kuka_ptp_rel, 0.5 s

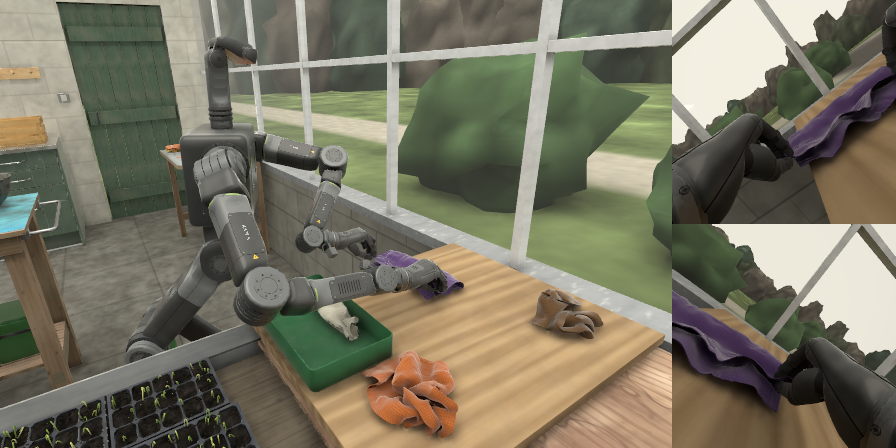R joints 23 51 -41 94 -159 7 -147, 559 -246 807, 55 26 -79, 72 33 61, 0, tips 14 40 124, 22 53 126, 4 52 126, -13 50 122, -28 52 109. L joints 81 -10 -130 99 22 -115 142, 428 -30 815, 59 17 -79, -76 -23 -61, 0, tips 14 -40 124, 22 -53 126, 4 -54 125, -13 -50 121, -28 -52 110. Torso joints 281. Base. Camera 197 -1184 1379, 10 93 -36, 99 -12 -4

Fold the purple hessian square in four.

R: PTP_REL {A1 0.11, A2 0.27, A3 0.07, A4 0.55, A5 0.13, A6 0.45, A7 0.13}
R: GRIP(23.0)
R: SET_thumb({thumb_x 0.0, thumb_y -9.8, thumb_z 0.4})
R: SET_index({index_x -0.3, index_y 9.6, index_z -0.1})
R: SET_middle({middle_x -0.2, middle_y 8.5, middle_z 0.2})
R: SET_ring({ring_x 0.5, ring_y 11.7, ring_z 0.7})
R: SET_little({little_x 0.8, little_y 11.0, little_z -0.7})
L: PTP_REL {A1 0.12, A2 0.09, A3 0.10, A4 0.18, A5 0.02, A6 -0.06, A7 -0.06}
L: GRIP(23.2)
L: SET_thumb({thumb_x -0.2, thumb_y 9.8, thumb_z 0.6})
L: SET_index({index_x 0.2, index_y -9.4, index_z -0.9})
L: SET_middle({middle_x 0.7, middle_y -7.3, middle_z -0.3})
L: SET_ring({ring_x 0.0, ring_y -11.4, ring_z -0.1})
L: SET_little({little_x 1.8, little_y -10.4, little_z -1.2})
